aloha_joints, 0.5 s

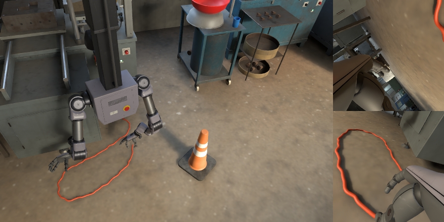R joints -31 5 66 -117 47 80, 81 -121 109, -27 10 -96, 50 86 -5, 79, tips 19 18 125, 23 75 125, 5 149 106, -20 141 101, -44 121 87. L joints -30 16 92 126 100 -151, 33 486 257, -82 55 -15, -57 -80 19, 96, tips 15 12 123, 26 -105 124, 5 -106 125, -16 -106 122, -40 -102 103. Torso joints 23. Base. Camera -1210 347 2003, 58 -37 -72, -50 -87 4
[-0.523, 0.271, 1.605, 2.205, 1.742, -2.643, 1.00, 0.015, 0.012, 0.123, 0.026, -0.105, 0.124, 0.005, -0.106, 0.125, -0.016, -0.106, 0.122, -0.040, -0.102, 0.103, -0.533, 0.095, 1.157, -2.048, 0.827, 1.397, 0.83, 0.019, 0.018, 0.125, 0.023, 0.075, 0.125, 0.005, 0.149, 0.106, -0.020, 0.141, 0.101, -0.044, 0.121, 0.087, 0.023, 0.000, 0.000, 0.000]

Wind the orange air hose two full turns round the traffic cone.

[-0.521, 0.272, 1.604, 2.206, 1.743, -2.644, 1.00, 0.015, 0.012, 0.123, 0.026, -0.105, 0.124, 0.005, -0.106, 0.125, -0.016, -0.106, 0.122, -0.040, -0.102, 0.103, -0.386, 0.055, 0.707, -1.626, 0.647, 1.009, 0.82, 0.019, 0.018, 0.125, 0.023, 0.075, 0.125, 0.005, 0.149, 0.106, -0.019, 0.141, 0.101, -0.043, 0.121, 0.087, 0.023, 0.000, 0.000, 0.000]
